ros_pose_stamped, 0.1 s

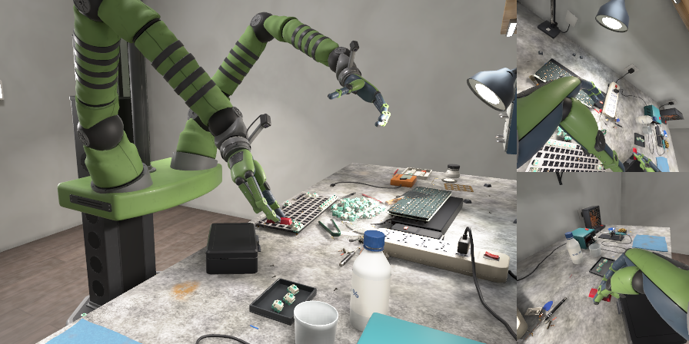R 669 -321 88, 60 12 -79, 25 -97 4, 0, tips 17 34 146, 15 60 143, 6 34 76. L 709 33 280, 3 -91 -42, -87 -23 43, 118, tips 15 27 141, 23 -110 144, 6 -110 144. Camera 1005 -985 345, -48 85 -22, 87 50 1
right_pose: {position: {x: 0.6693, y: -0.3212, z: 0.0885}, orientation: {x: -0.939, y: -0.124, z: -0.320, w: 0.022}}
right_gripper: {position: 0.0000}
right_thumb: {thumb_x: 0.0167, thumb_y: 0.0336, thumb_z: 0.1460}
right_index: {index_x: 0.0154, index_y: 0.0596, index_z: 0.1434}
right_middle: {middle_x: 0.0062, middle_y: 0.0335, middle_z: 0.0763}
left_pose: {position: {x: 0.7093, y: 0.0330, z: 0.2798}, orientation: {x: 0.729, y: -0.421, z: 0.284, w: 0.459}}
left_gripper: {position: 0.1181}
left_thumb: {thumb_x: 0.0151, thumb_y: 0.0275, thumb_z: 0.1409}
left_index: {index_x: 0.0232, index_y: -0.1102, index_z: 0.1438}
left_middle: {middle_x: 0.0061, middle_y: -0.1103, middle_z: 0.1437}

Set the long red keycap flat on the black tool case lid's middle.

right_pose: {position: {x: 0.6270, y: -0.3450, z: 0.0917}, orientation: {x: -0.941, y: -0.116, z: -0.316, w: 0.021}}
right_thumb: {thumb_x: 0.0157, thumb_y: 0.0361, thumb_z: 0.1458}
right_index: {index_x: 0.0154, index_y: 0.0563, index_z: 0.1424}
right_middle: {middle_x: 0.0063, middle_y: 0.0337, middle_z: 0.0741}
left_pose: {position: {x: 0.7095, y: 0.0329, z: 0.2797}, orientation: {x: 0.729, y: -0.421, z: 0.285, w: 0.458}}
